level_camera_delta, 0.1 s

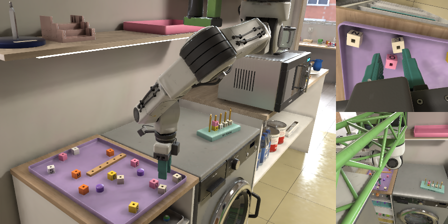R 5 546 869, 1 100 0, -29 0 -96, 33. Base. Camera 624, 1 35 94, 100 -3 0

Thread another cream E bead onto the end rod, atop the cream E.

R495502489499503500500 B500500500
